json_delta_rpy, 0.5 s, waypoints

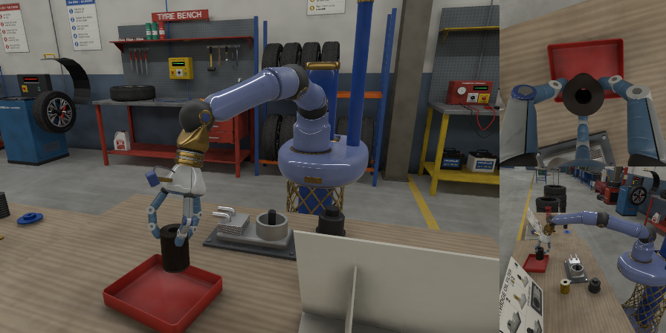R 763 -168 138, 35 -8 -93, -66 -73 -19, 52, tips 0 -33 145, 30 16 145, -30 18 146. Camera 1265 181 475, -90 -32 -30, -34 94 -1

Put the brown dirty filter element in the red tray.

{"arm": {"position": {"x": 1.6, "y": -0.6, "z": -15.5}, "rotation": {"roll": 0.0, "pitch": -0.8, "yaw": 0.1}, "grip": 0.26, "thumb": {"thumb_x": 0.0, "thumb_y": 25.0, "thumb_z": -10.0}, "index": {"index_x": -32.9, "index_y": -19.9, "index_z": -18.0}, "middle": {"middle_x": 33.0, "middle_y": -19.0, "middle_z": -18.0}}}
